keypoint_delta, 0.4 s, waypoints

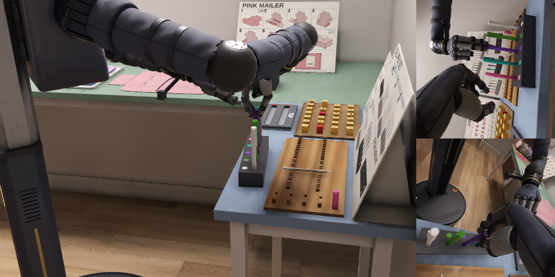R 101 460 1230, -3 100 -1, -85 -2 53, 3, tips 15 37 123, 24 55 125, 5 55 125, -10 43 56, -22 42 51. L 51 486 1391, 76 64 5, -36 37 86, 9, tips 15 -30 124, 16 -64 125, 6 -44 74, -10 -41 66, -22 -39 59. Base. Camera 615, -2 39 92, 100 5 0

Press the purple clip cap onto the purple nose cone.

R501509499496501502503501497t500503499i499498499m500499499r500500500l500500500 L500500500t500500500i500501500m500500500r500500500l500500499 B500500500
